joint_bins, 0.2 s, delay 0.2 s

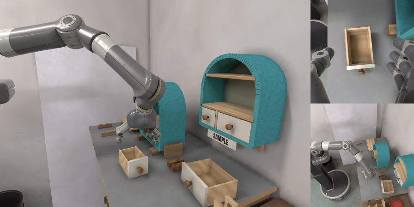R joints 20 73 -42 68 34 105 -94, 592 -308 164, 10 55 -83, 98 -21 -2, 118, tips 0 -72 176, 30 70 178, 0 70 178, -30 70 178. Torso joints 975. Base. Camera 287 -927 466, 53 82 -22, 84 -54 1

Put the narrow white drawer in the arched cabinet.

129 133 130 124 129 124 128 199 128 128 128 128 128 128 128 128 128 128 128 128 128 128 128 128
